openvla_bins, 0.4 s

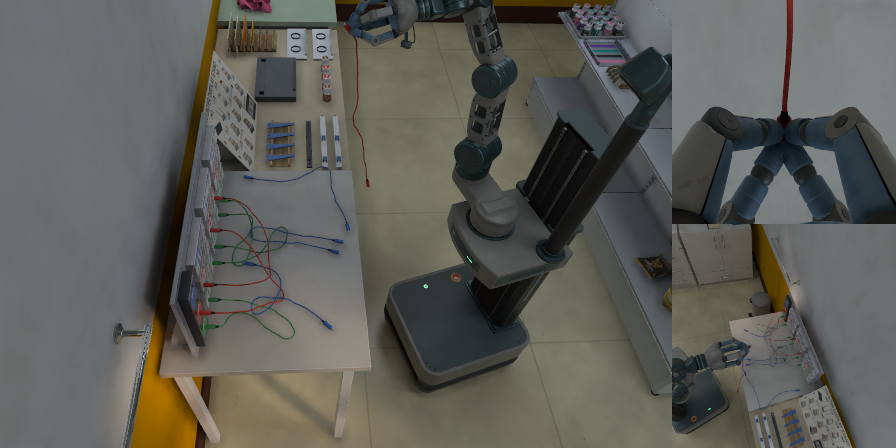R 47 -502 1267, -97 26 -3, 7 14 -99, 3, tips 0 -14 156, 14 0 156, 0 8 153, -9 0 153. Base. Camera 2189, 4 -61 -79

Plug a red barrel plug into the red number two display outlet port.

128 128 128 128 128 128 0 128 120 134 140 128 139 128 140 138 117 128 139 213 128 128
